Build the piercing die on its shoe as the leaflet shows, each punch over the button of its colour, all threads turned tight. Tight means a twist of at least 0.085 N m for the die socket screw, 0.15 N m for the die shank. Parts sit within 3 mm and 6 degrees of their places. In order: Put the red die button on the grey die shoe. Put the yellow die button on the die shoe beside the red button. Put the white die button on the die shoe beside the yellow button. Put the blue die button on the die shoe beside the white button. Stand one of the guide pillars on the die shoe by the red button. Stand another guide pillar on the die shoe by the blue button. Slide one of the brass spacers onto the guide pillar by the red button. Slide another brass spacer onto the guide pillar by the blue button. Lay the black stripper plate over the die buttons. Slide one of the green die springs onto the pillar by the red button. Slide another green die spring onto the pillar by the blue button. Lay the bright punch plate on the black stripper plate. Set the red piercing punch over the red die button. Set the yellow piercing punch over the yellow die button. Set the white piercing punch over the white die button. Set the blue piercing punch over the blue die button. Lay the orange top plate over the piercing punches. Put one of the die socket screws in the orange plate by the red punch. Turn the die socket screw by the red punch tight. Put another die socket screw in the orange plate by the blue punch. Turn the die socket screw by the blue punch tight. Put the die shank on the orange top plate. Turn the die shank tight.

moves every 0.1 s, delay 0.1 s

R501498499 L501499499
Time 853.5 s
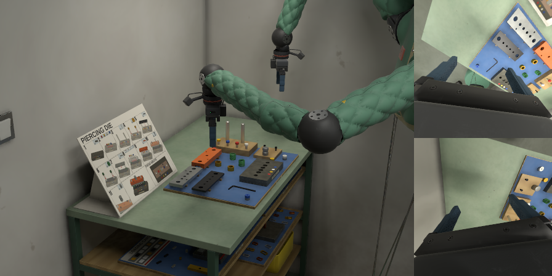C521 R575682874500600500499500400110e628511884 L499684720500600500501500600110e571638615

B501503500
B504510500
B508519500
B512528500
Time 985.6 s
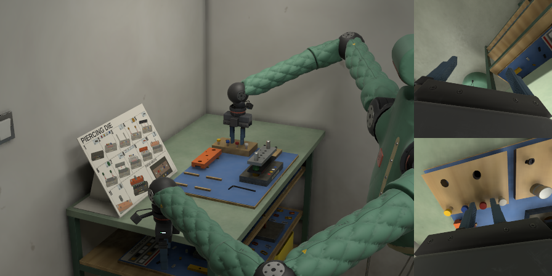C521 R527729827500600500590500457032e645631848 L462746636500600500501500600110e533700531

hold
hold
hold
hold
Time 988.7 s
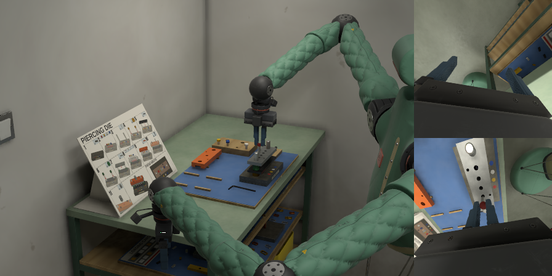C521 R543706763500600500590500457014e636611841 L462746635500600500501500600110e533700531

hold
hold
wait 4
R501499500
R501501500500500499500
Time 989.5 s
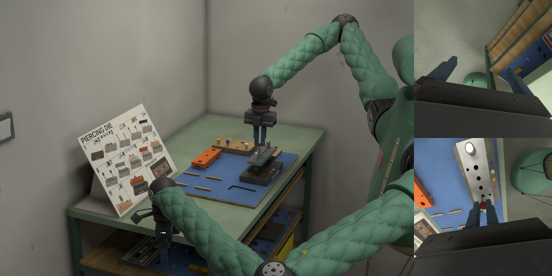C521 R543706763500600500590500457014e636612841 L462746635500600500501500600110e533700532

R502503500499500498500
R502504500
R501504500
R501504499
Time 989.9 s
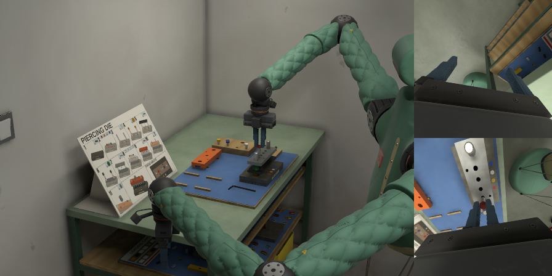C521 R543708763502600499590498457014e634613841 L462746636500600500501500600110e533700532

R501503499
R502503499
R502504500
R502504500
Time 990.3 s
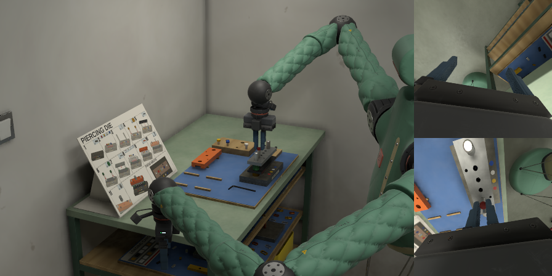C521 R543711763502600499590498457014e634613841 L462746635500600500501500600110e533700532

R501504500
R501504499
R501504499
R502504499
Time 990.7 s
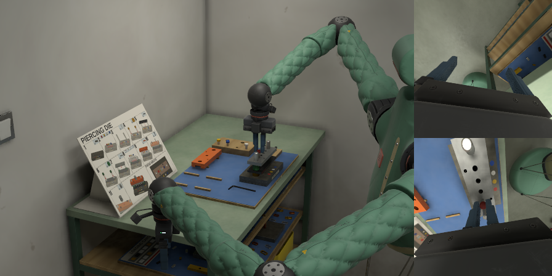C521 R543713763502600499590498457014e632614841 L462746635500600500501500600110e533700532

R502503500
R502503500
R501504500
R501504499
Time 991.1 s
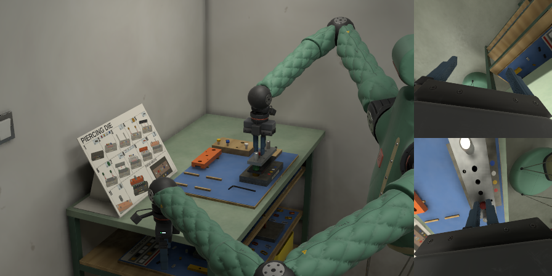C521 R543716763502600499590498457014e632615842 L462746635500600500501500600110e533700532

R501504499
R502503500
R502502500
hold
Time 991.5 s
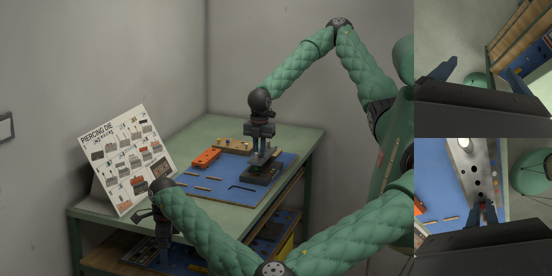C521 R543718763502600499590498457014e631615842 L462746635500600500501500600110e533700532

hold
R501498499500500500512
hold
hold
hold
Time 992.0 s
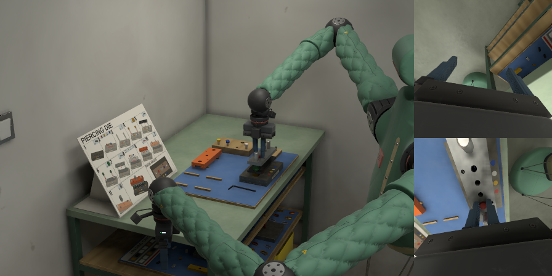C521 R543718763502600499590498457026e630615842 L462746635500600500501500600110e533700532

hold
hold
R502493500
R501487502
R497482508
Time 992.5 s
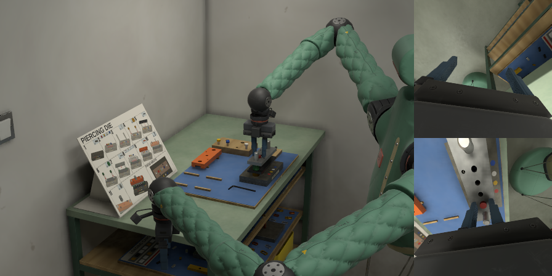C521 R543715764502600499590498457026e632615842 L462746636500600500501500600110e533700532

R492480517
R485486530
R480497540501500501503e502508503
R477503546e499509503
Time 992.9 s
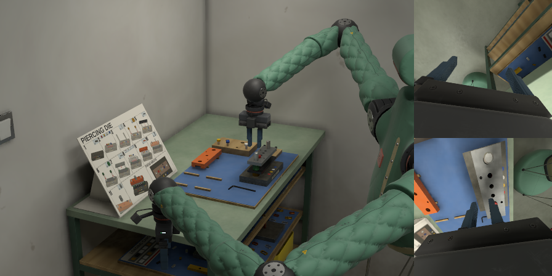C521 R537711776501600499590498457026e637618843 L462746635500600500501500600110e533700532

R476504548e496510503
R476504548e494510503
R476504549e493510503
R476504549e489510502
